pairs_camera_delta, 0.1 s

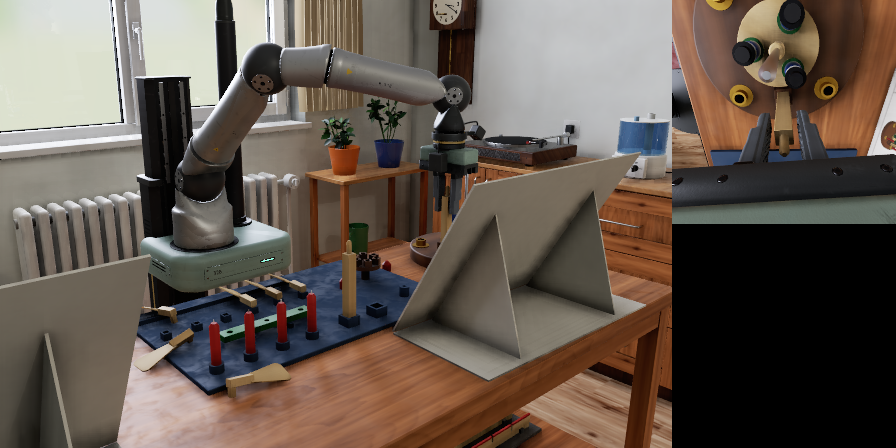R 226 -36 1279, 1 97 25, 69 18 -70, 26. Base. Camera 431, -1 -96 -26

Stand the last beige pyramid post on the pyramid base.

position x=+0 y=-14 z=-4 | base forward=+0 left=+0 turn_left=+0.0
